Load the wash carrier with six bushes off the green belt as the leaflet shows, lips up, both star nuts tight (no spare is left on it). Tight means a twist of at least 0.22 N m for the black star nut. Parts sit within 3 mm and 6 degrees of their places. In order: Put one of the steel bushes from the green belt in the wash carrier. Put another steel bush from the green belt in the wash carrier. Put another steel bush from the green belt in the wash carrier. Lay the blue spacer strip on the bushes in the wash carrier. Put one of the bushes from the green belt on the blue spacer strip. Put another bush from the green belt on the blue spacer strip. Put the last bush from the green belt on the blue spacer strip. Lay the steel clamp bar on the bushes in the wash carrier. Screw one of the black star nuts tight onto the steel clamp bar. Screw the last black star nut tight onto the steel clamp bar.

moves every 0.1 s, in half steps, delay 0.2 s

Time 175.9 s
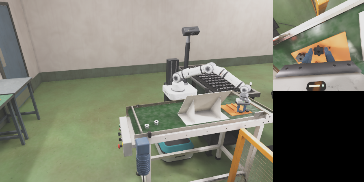C524 R741729623500600500401500511036e682638687

hold
R498490501
R498474501
R496454508500498500500
R490438520500494500500
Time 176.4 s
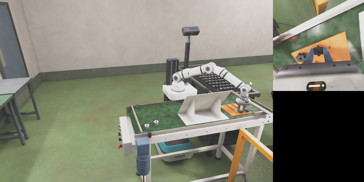C524 R741729623500600500401500511032e681638687

R478432538500488500500
R465434558500480500500
R457442569501474502500
R453446574501474502500
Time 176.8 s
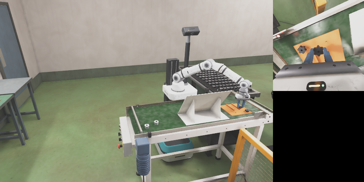C524 R739717627500600500400500507032e678628692

R452456577501474502500
R450468581501474502500
R448480585501472502500
R447490586501472502500
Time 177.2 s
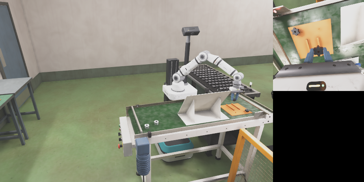C524 R729705643500600500401500487032e668610704

R447494586500474500500
R447496586500474500500
R446496589501474502500
R446496589501474502500
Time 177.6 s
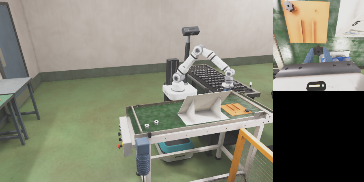C524 R717703662500600500406500467032e658597717

R450500581501476502500
R458504568503480500500
R472510546503486500500
R487516519
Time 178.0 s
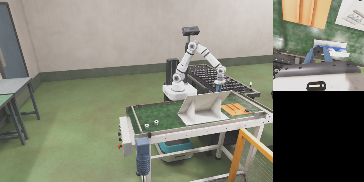C524 R706702681499600500414499449032e648589729

R498516504
R502508499500500500500
hold
hold
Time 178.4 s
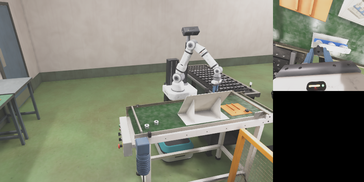C524 R702705687499600501417500444032e646588732

hold
hold
R498502501
R498506501
R499510498
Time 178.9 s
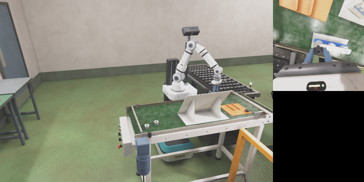C524 R702705687499600501417500444032e646588732

R499510498
R500508500
R500508500
R500508500
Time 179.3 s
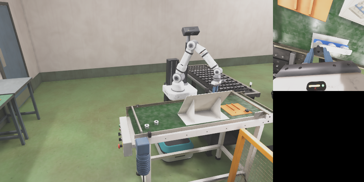C524 R702707687499600501417500444032e646589731

R500508500
R500506500
R500506500
R500506500
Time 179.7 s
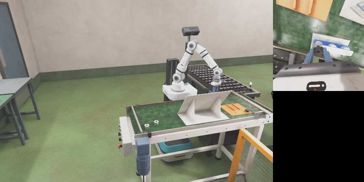C524 R702709687499600501417500444032e647589730

R500506500
hold
hold
hold
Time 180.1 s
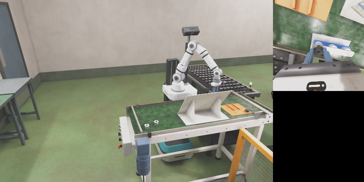C524 R702710687499600501417500444032e648589730

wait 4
R500500500498524501506
R500500500498552501500
R500500500500578500500
R500500500500594500500
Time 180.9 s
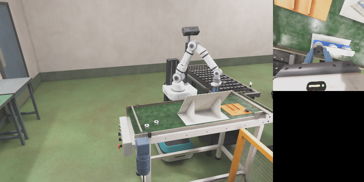C524 R702710687500600501414500450032e648589730

R500500500498602501500
R500500500498604501500
R500500500500604500500
R498500501500604500500
